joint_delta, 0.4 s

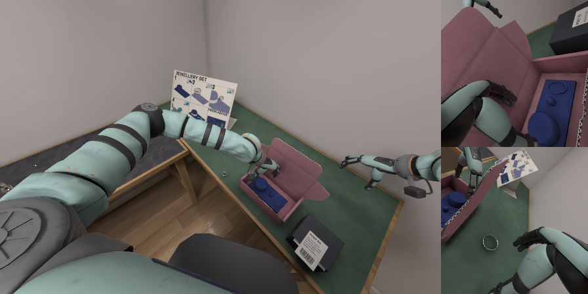R joints 18 57 -1 109 100 -93 14, 446 -336 194, -1 0 -100, 79 61 -1, 75, tips 13 -4 104, 18 83 105, 4 83 105. L joints 79 31 -90 96 72 -43 40, 425 -65 106, 0 0 -100, -42 91 0, 64, tips 13 -1 105, 18 -78 105, 3 -78 105. Torso joints 349. Base. Head 16 47. Camera 88 20 627, 63 19 -75, 27 -96 -1

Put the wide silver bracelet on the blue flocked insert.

R588368412335481503272501t500500500i500500500m500500500 L498498499498499502499501t500501500i500500500m500500500 T502 B500500500
